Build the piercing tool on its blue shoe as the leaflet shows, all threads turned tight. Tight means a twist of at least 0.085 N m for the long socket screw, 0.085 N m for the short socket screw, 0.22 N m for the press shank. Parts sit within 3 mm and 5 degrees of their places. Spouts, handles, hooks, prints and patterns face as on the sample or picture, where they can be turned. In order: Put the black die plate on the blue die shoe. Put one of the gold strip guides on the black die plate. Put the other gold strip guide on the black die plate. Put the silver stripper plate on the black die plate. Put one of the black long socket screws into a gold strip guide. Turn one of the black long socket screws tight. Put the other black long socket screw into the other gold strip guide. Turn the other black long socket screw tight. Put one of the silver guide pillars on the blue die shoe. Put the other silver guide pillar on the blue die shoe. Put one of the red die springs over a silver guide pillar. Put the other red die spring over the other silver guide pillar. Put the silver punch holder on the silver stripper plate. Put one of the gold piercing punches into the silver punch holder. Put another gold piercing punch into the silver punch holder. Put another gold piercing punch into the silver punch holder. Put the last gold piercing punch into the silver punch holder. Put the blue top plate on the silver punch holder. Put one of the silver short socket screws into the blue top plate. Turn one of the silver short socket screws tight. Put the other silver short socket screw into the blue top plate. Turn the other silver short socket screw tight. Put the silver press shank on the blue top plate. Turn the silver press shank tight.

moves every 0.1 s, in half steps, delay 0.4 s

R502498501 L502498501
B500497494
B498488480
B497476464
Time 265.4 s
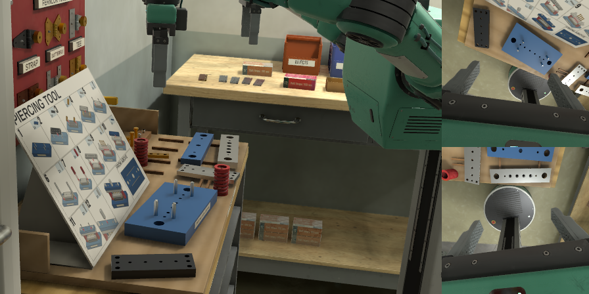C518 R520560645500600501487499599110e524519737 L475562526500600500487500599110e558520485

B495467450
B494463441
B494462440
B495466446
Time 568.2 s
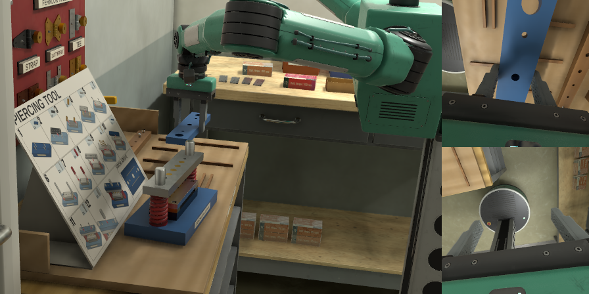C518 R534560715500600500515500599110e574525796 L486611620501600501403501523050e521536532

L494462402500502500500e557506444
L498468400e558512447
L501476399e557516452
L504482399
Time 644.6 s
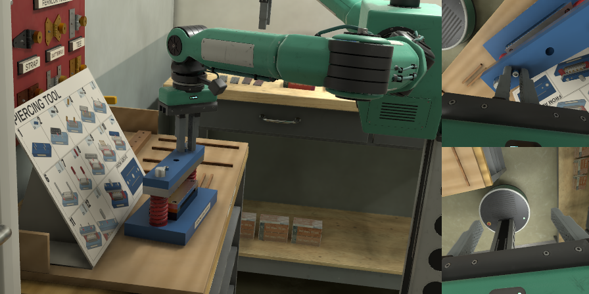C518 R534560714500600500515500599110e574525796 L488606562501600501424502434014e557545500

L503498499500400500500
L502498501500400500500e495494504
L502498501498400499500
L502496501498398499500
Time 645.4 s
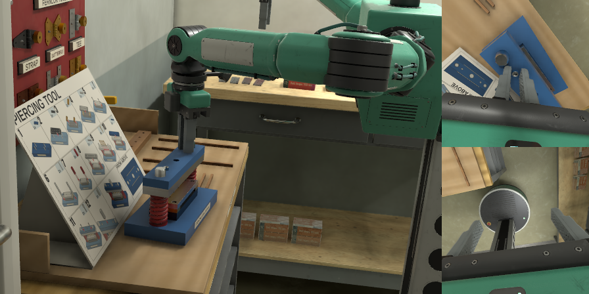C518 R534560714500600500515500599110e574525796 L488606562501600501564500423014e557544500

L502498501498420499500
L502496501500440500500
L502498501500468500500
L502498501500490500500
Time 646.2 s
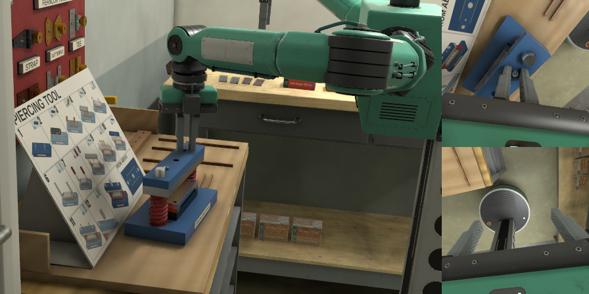C518 R534560714500600500515500599110e574525796 L488606562501600500597499526014e557543500

L503498499500540500500
L503498499500558500500e496498502
L502498501502578501500
L502498501502596501500e495496504
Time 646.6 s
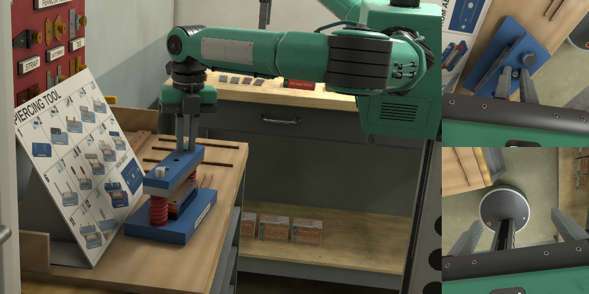C518 R534560714500600500515500599110e574525796 L488606562501600500598499521008e557544500

L502498501500602500500
L502498501500602500500
L503498499502602501500
L503498499502602501500e499496502
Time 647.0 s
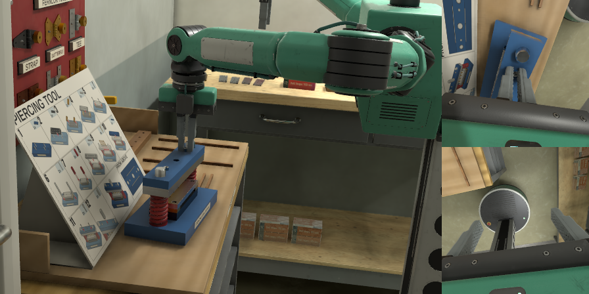C518 R534560714500600500515500599110e574525796 L488606562501600501596499471008e557544500

L503498499502602501500
L503498502502602501500
L503498502502604501500
L503498499502602501500
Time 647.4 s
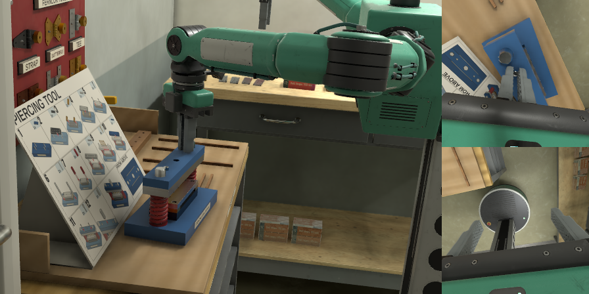C518 R534560715500600500515500599110e574525796 L488606562501600501547500412008e557544500

L503498499502600501500e500498500
L503498499500602500500
L503498499500604500500
L503498499500602500500
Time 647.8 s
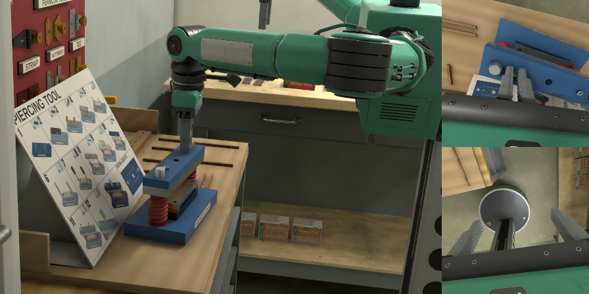C518 R534560714500600500515500599110e574525796 L488606562501600500471501404008e557545500

L503498499500600500500e496496502
L503498499502602501500
L503498499502602501500
L503498499500602500500e496496502
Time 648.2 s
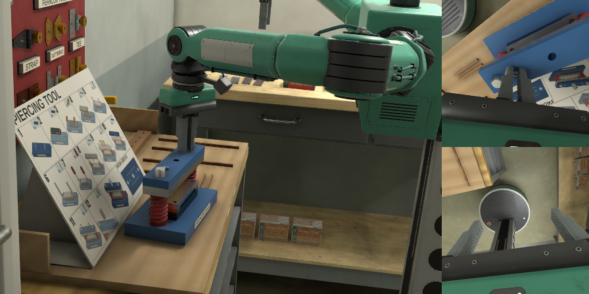C518 R534560714500600500515500599110e574525796 L488606562501600500412501453008e557546500

L503498499500602500500
L503498499500602500500
L503498499500602500500
L503498499500602500500e496498502
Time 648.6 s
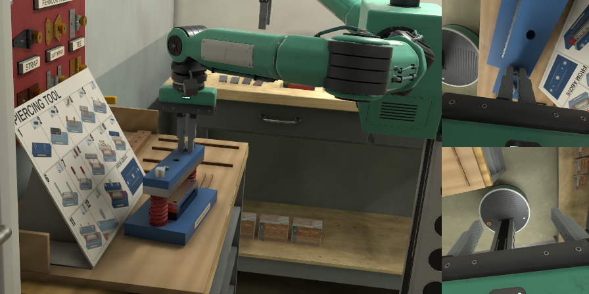C518 R534560714500600500515500599110e574525796 L488606562501600501407501538008e557545500

L503498499502602501500
L503498499502598501500
L503498499500582500500
L503498499500560500510e495494504
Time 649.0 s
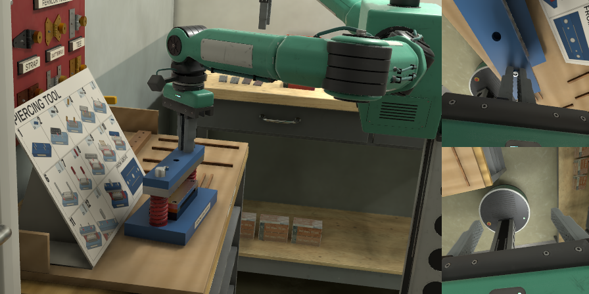C518 R534560714500600500515500599110e574525796 L488606562501600500452500588008e556546500

L503498499500526500507
L502496501500498500500
L501498503500482500500
L502498501500472500500
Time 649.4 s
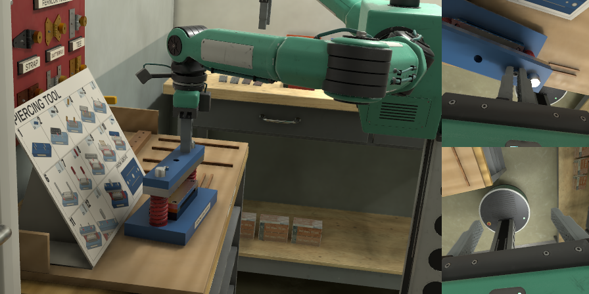C518 R534560714500600500515500599110e574525796 L488606562501600500517500598012e557546500

L503498502500458500500
L503498502500440500500
L502498501498422499500
L503498499498408499500e496494502
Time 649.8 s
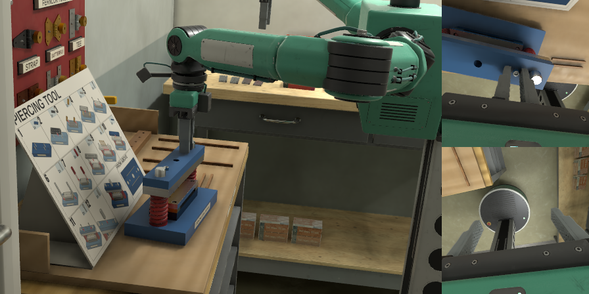C518 R534560714500600500515500599110e574525796 L488606562501600500515499599015e557546500

L502498501500402500500
L503498502499400502500
L504498501498398499500e495494504
L503498499500400500500
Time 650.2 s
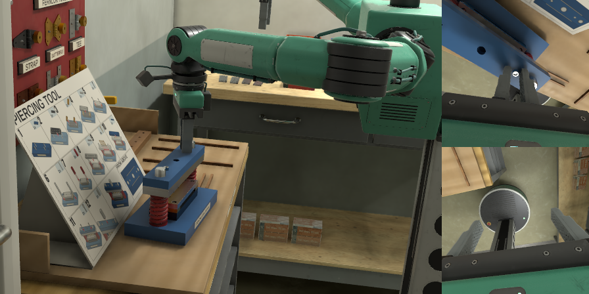C518 R534560714500600500515500599110e574525796 L488606562502600500465500594015e556546500

L500496500499400502500
L502498501498400499500
L502498501500400500500e495496504
L503498502500398500500
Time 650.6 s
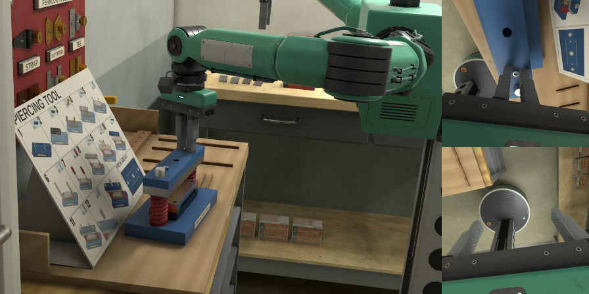C518 R534560714500600500515500599110e574525796 L488606562502600501409501542015e557545500

L503496502500400500500
L503498499498400499500e495494504
L503498499497400501500
L502496501497398501500
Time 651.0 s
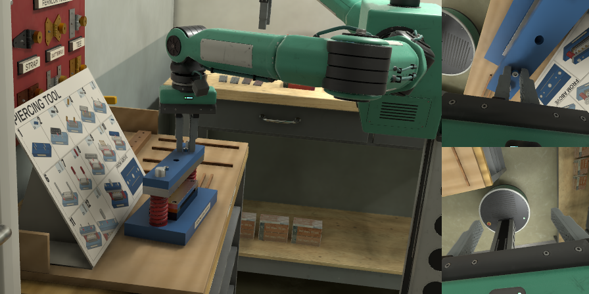C518 R534560714500600500515500599110e574525796 L487606562501600501405501468015e557545500

L502496501500398500500e495494504
L502498501500400500500
L502498501500400500500
L503500502498400499500
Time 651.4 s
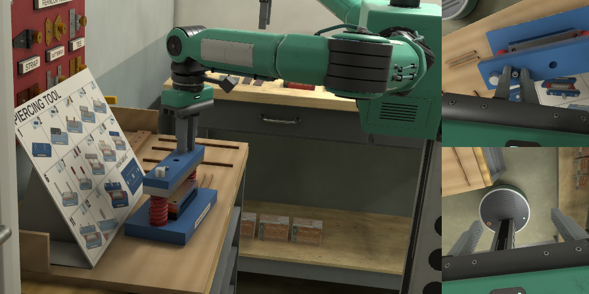C518 R534560714500600500515500599110e574525796 L488606562501600500455501411015e557545500

L502498501498400499500e495492504
L502496501497398501500
L503496499499398502500
L504498501500400500500e500496500
